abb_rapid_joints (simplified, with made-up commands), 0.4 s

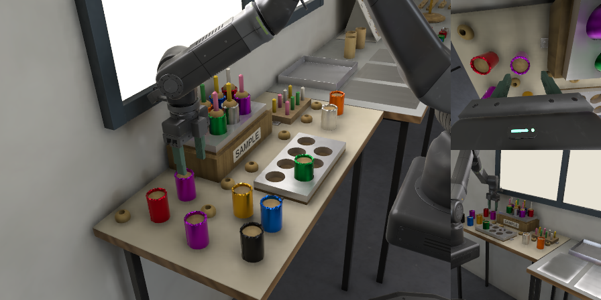R joints -28 48 73 0 60 28, 593 213 98, -1 0 -100, 0 -100 0, 64. Torso joints 424. Base. Camera 60 863 607, 48 -72 -50, -85 -52 -7
MoveAbsJ [-28.3,48.0,72.8,0.1,59.6,28.2], v10, fine, tool0;
g_MoveTo 63.9;
Set_torso [424.2];
Set_base [0.0,0.0,0.0];

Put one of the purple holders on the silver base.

MoveAbsJ [-28.6,50.3,68.5,0.1,61.3,28.5], v60, fine, tool0;
